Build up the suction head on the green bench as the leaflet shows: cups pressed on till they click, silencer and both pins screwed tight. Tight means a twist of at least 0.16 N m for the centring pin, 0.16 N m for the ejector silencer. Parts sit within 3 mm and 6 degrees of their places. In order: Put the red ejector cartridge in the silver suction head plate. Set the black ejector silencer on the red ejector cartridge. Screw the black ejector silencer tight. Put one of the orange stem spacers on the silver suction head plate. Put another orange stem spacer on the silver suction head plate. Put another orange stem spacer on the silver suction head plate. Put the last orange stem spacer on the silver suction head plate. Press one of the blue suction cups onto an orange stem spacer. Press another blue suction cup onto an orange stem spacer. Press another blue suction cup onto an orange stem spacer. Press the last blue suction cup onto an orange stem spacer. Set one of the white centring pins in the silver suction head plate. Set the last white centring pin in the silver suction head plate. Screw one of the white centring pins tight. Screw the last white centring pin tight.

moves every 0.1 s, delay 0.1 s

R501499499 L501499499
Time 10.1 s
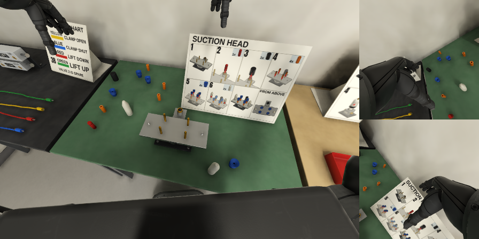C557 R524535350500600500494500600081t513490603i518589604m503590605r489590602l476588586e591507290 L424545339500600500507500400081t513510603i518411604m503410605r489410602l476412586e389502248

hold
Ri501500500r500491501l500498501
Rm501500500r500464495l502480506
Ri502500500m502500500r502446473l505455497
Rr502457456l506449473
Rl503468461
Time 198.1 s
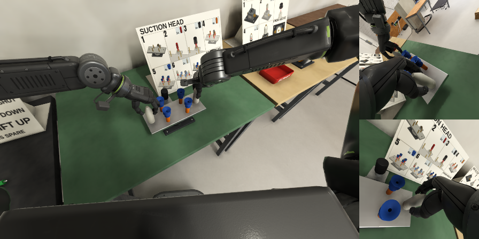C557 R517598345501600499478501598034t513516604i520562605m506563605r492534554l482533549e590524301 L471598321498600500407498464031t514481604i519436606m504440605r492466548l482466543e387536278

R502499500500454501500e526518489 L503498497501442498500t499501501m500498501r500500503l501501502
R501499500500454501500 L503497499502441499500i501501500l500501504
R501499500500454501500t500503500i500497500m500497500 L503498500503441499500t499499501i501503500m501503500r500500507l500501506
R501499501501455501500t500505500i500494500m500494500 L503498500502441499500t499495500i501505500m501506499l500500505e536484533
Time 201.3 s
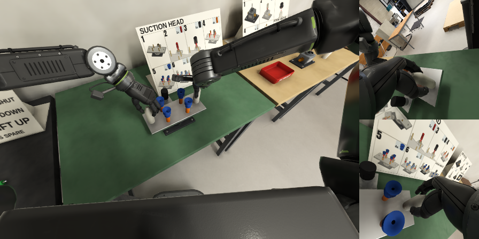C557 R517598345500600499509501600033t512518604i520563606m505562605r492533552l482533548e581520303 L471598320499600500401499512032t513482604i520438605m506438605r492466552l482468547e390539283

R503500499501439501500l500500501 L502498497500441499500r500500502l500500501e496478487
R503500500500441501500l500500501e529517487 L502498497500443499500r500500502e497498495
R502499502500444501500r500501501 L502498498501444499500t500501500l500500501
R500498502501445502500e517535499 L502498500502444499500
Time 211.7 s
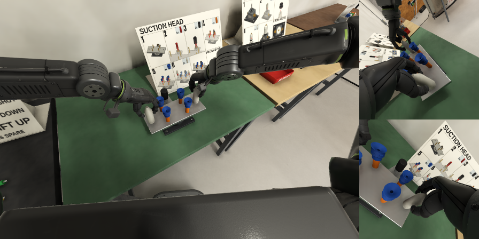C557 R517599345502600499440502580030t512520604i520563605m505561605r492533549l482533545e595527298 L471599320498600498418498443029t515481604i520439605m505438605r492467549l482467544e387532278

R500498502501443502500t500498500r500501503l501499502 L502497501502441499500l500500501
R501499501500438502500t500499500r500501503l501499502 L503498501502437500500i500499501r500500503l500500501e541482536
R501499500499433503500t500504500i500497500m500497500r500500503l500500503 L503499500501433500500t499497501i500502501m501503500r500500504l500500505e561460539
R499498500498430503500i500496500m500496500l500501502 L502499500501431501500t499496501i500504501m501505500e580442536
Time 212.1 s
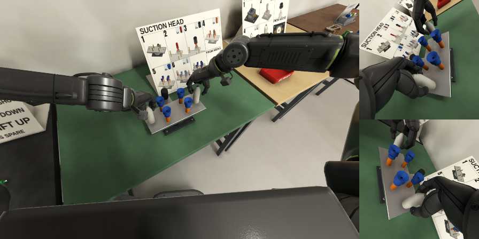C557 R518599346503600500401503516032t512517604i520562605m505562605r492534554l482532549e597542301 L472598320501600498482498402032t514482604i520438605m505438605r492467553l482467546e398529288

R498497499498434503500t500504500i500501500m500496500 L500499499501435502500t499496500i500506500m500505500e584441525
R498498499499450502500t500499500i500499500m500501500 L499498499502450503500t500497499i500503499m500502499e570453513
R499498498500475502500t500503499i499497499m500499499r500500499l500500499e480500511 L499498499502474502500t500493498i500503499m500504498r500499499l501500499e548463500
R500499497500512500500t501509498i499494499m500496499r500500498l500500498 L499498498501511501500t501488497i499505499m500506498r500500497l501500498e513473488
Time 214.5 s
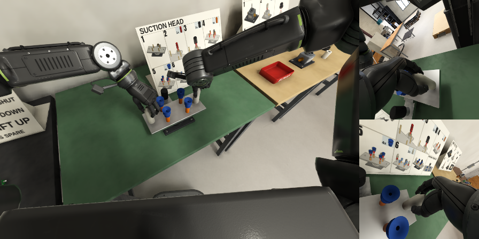C557 R517598345500600500537500593028t511521604i520562605m505561605r492534548l482535543e574519306 L471598321500600500408500540026t515479605i521440606m505440606r492466549l482467543e394542288

Ri500499500 Li499498500r500499504
Lr500500503
Lt499501500i500501500l500499503
R501500498500488500500 L500499499500487500500i500501500r500500502
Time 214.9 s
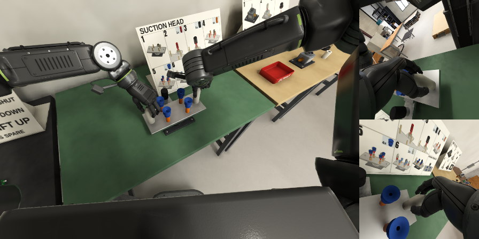C557 R517598345500600500537500593029t512520604i520562605m505562605r492534548l482535543e573519306 L471598320500600500409500540033t513483605i520437605m505438605r492466553l482467546e394542288

R501500498500466500500 L500500499500465500500r500500502
R501500498500447500500 L500500498501447501500l501501502
R502499498500439500500e553518482 L501499497501439500500r500500501e483475475
R503499498501438501500t500499500r500500501l500500501e550524482 L502498497501439499500
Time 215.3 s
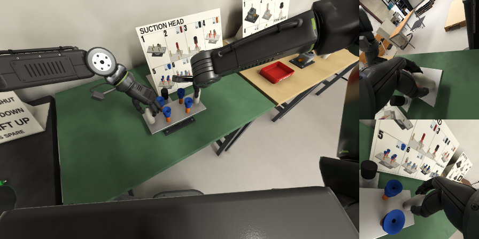C557 R517598345501600499498501600029t512520604i520562605m505562605r492534548l482535543e586521302 L471599320498600500400498500033t513484605i520437605m505438605r492467555l482467549e389537281

R503500499500440501500t500497500r500499502e541522484 L503498497500441498500e495481487
R503500500500441501500r500499505l500499504 L503498497500443498500e496503496
R501499502501443501500l500499503e519517493 L502498498501444499500
R500498502501445502500t500498500e515534500 L501498500502444499500
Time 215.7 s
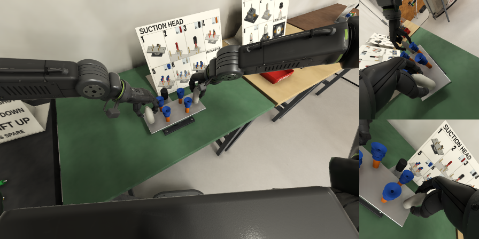C557 R517599345502600498434503575032t512518604i520562605m505562605r492533551l482534546e596527298 L471598320499600498423498437033t513484605i520438605m505438605r492467555l482467550e387535278

R500498502501445502500r500500502l500500501 L502498500502443499500
R501499501500440502500l500500501 L503498500502439499500e538485534
R501499501499434502500t501503500i500498500m500497500r500500502l501499503 L503499500501435500500t500496500i500503500m501503500e558462539
R499499500499430503500t501505500i500496500m500495500 L502499500501431501500t500495500i500505500m501504500e577443537
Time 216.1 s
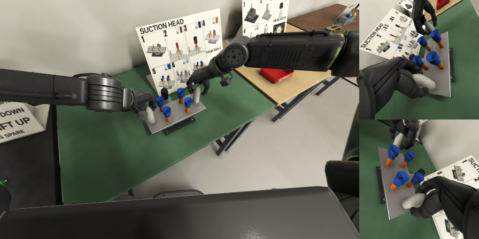C557 R518598346503600500404503527033t512517604i520562605m505562605r492533554l482534547e599538299 L472598320500600498471499404033t513484605i520438605m505438605r492467555l482467550e393534285

R498498499499433503500i500501500 L500498500501434502500t500495500i500505500m500504500e584440527
R498498498499448503500t500504500i500501500m500495500 L499498500502448503500t500496500i500505500m500505500e570453516
Rt500499500i500499500m500499500e477501512 Lt500497499i500501499m500501499e547467505
R500499497500508500500t500504499i500496500m500497499r500501499l500500499 L499498498501507502500t501490498i499504499m500504499r500499498l500500498e515473490
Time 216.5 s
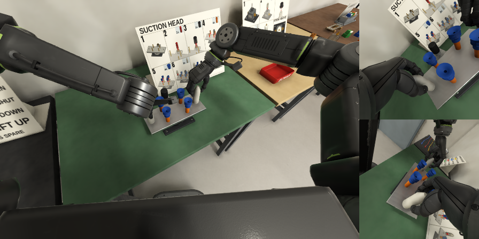C557 R517598346500600500412500453027t513521604i520562605m505558606r492533555l482533550e588546307 L472598320501600499543499410024t513479605i520443605m505442605r492467555l482467550e416516294

R501499497500540499500t501509498i499493499m500495498r500500498l500500498 L499498498500539501500t501485496i499506499m499507498r500500497
R501499497500561499500t501513497i499493499m500493498r500500497 L499498497499560500500e445509475
R500499498501568500500t501510497m500493497l501500498 L498499498500567500500t500485496i500506499m500507498r500500498l501500498e423536473
R500499498501566501500t502510497i499492498m500491497r500500498l501500498 L497499499500566500500i499507498m500508497r500500498e424547471
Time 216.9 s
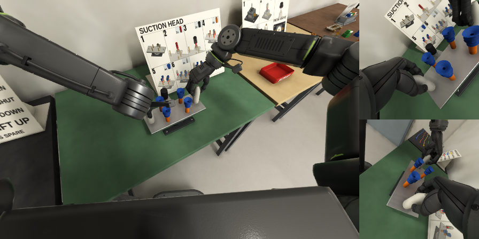C557 R517598346501600500402501479021t512525603i520559605m505558605r492534553l482533548e593543304 L472598320500600499518499402020t514477604i520445605m505443605r492466553l482467548e414511290

R499499498501561502500r500500498e509462484 L497499499501562500500t499488497r500500498l501500498e437546471
R500499497500557502500t500510497r500500498l500500498e501471491 L497499500501558500500t498490497i499505498m500506498r500500498l500500498e455537474
R499499497500554502500t500511497r500500498l500500498e499487497 L497500500501555499500t497493498i499505499r500500498
R499498497501553501500r500500498 L497499501501553499500t497495498i500504499m501504499r500500498l500500498e485514488
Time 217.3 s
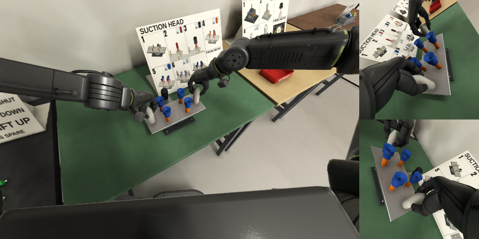C557 R518599345502600499414502551021t514525603i520558605m505557605r492533551l483533546e598532298 L472598320499600499447498416020t515476604i520444605m505443605r492467551l483467546e393525281

R499498498502553501500 L498499502501552499500i499505499m500506499r499499498l500499499e488524496
R498498499502554501500 L498499503500553499500t496494498i499506498m500506498l500499499
R498499499502556501500r499501499l500501499e468494519 L498499502500556498500t496490497i499507498m500507498
R497499499501561500500e453484522 L499499502499562498500t497488497i499508498r500499499l500499499
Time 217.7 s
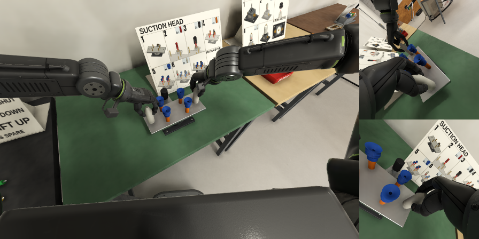C557 R517598345500600499468501595021t513525604i520558605m505557605r492533549l483533545e592530302 L471598320497600500405497470021t514476604i520443605m505443605r491466548l482466544e388535280

R498499499501559500500t500507498i500496499m500496498r500500499e442470518 L500499501499561497500t499493499i499505499m500504499
R498498499501546499500t500502500i500499500m500499500r501499500l500499500e447470512 L500499501499548497500t500499500i499501500m500501500r500500501l500501500
R499498500501521499500t501500500i500502500m500501500r501499501e469476503 L500499500500522498500t501502500i499500500m500499500r500501501l500501501
R500498499501485499500t502499500i500503500m500502500r500500501 L500499499500485499500t500502500i500499500m500499500
